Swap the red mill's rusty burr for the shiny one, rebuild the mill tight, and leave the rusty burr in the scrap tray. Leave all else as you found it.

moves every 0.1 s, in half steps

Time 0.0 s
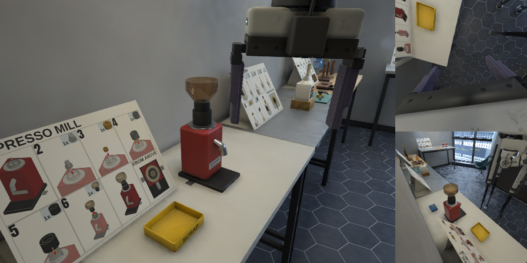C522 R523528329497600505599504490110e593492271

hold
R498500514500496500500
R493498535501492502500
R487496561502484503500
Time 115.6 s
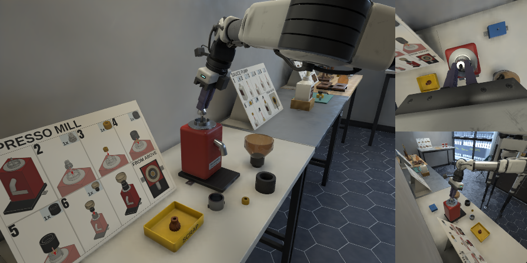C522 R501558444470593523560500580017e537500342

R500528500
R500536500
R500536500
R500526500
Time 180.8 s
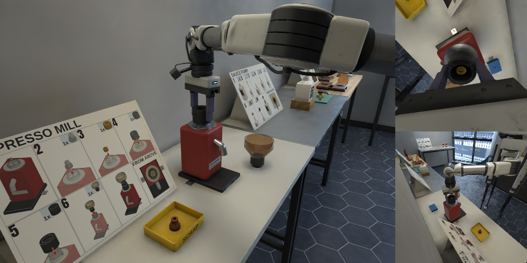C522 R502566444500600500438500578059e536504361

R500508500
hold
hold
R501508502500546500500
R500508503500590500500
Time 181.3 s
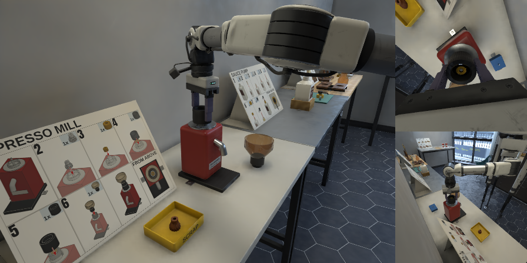C522 R502566444500600500456500590059e536505361

R501508502500610500500
R500506500500612500500
R500506500499614498500
R500506500499614498500
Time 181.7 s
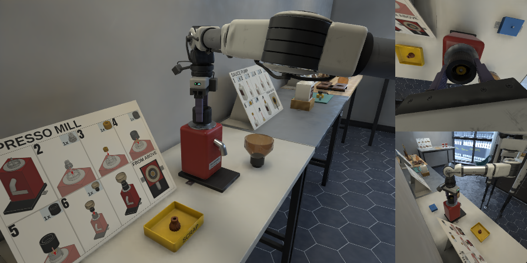C522 R501566444500600500534500594059e536507360

R501506502499614498500
R501506502499614498500
R500506500499614498500
R500504500499614498500
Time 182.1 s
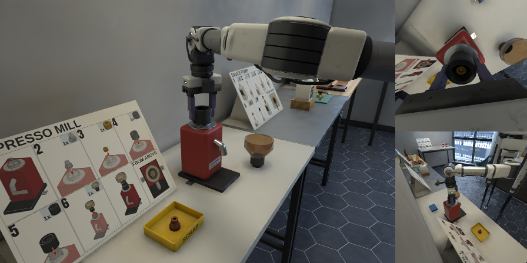C522 R502566444500600501592500539059e536508360

R500504500499612498500
R500504500497612500500
R500504500497614500500
R500504500497614500500
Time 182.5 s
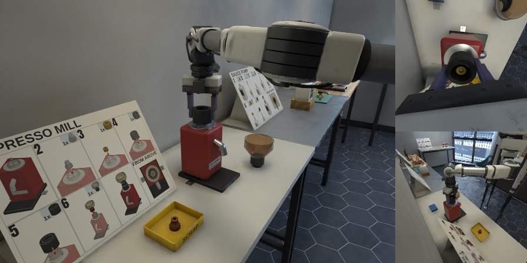C522 R502566444500600501592500460059e536510360

R500504500497614500500
R500504500497614500500
R500502500499614498500
R500502500497612500500
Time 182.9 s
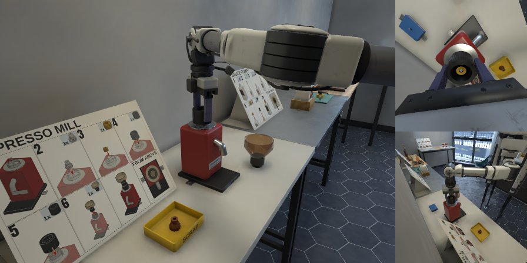C522 R502566444500600501534501406059e535511360

R500502500497612500500
R501502502497614500500
R501502502497614500500
R501502502497606500500
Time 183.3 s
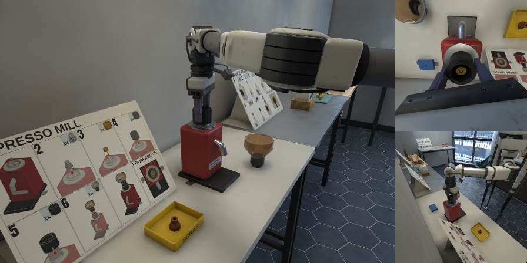C522 R502566444500600501455501411059e535512360

R501502502497568500500
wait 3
R500502503498500501513
hold
hold
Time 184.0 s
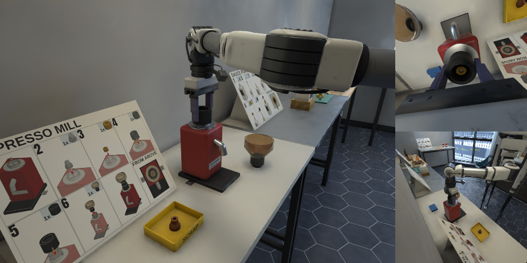C522 R502567444500600501438501422059e535512360

hold
hold
hold
R500498497498476501500e500506500
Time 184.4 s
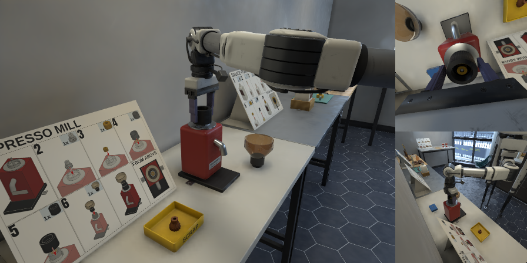C522 R502567445500600501438500422072e535512360

R500500500500436500500
R500500500500406500500
R500500500500394500500
R500500500500392500500
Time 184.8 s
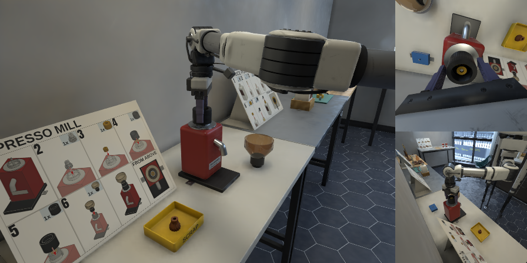C522 R502567445500600500492500400072e535513360

R500500500500392500500
R500500500500394500500
R500500500501394502500
R500500500501394502500
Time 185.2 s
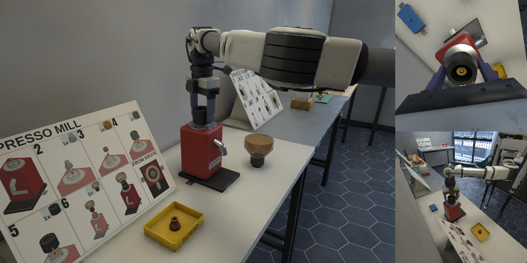C522 R502567445500600500564500424072e535511360

R500500500500392500500
R500500500500392500500
R500500500501394502500
R500500500501394502500
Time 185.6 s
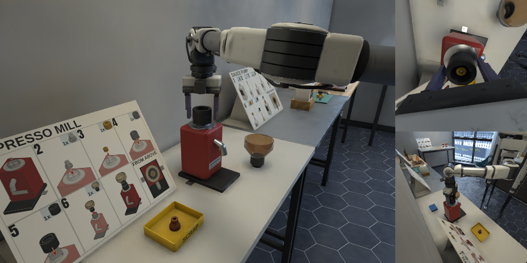C522 R502567445500600500600500491072e536510360

R500500500500394500500
R500500500500394500500
R500500500500392500500
R500500500501392502500
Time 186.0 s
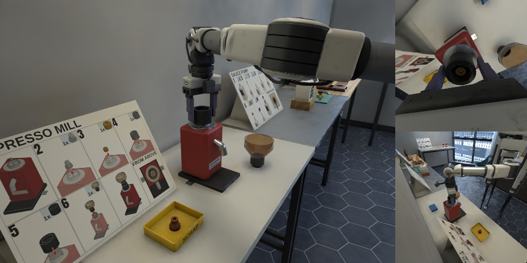C522 R502567445500600500577500564072e536509361

R500500500501394502500
R500500500500394500500
R500500500500394500500
R500500500500392500500e500500500
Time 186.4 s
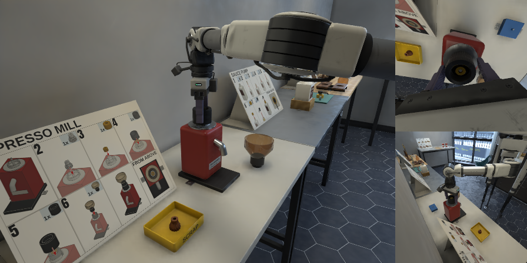C522 R502567445500600500510500599072e536507361

R500500500500392500500
R499500498500394500500
R500500500498394501500
R500500500498394501500
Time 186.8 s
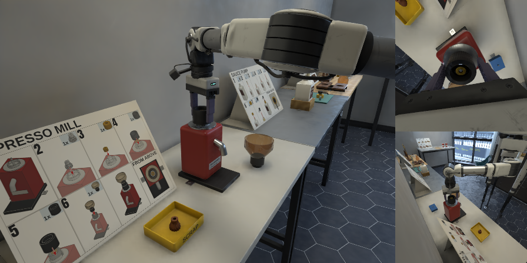C522 R502567445500600500437500578072e536506361

R500500500501394502500
R500500500501392502500
R500500500500392500500
R500500500500416500500
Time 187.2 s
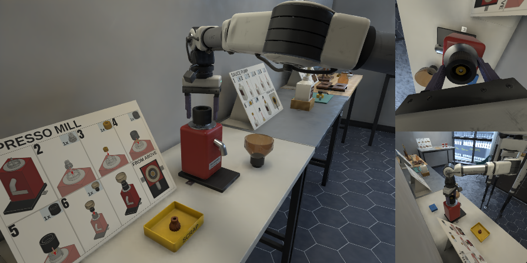C522 R502567445500600500401500511072e537503361

R500500500500458500500
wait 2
R500500500500502500460
R500500500500500500460
R500500500500500500460
